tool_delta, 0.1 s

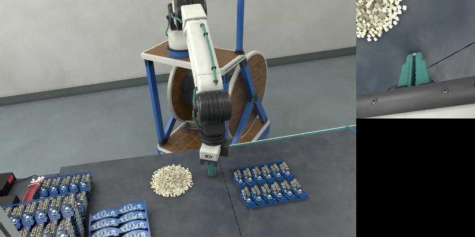R 45 588 586, -3 100 1, 30 0 95, 3. Camera 601, -5 56 83, 100 10 0

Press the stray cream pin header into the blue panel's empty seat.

R500500500500500500521
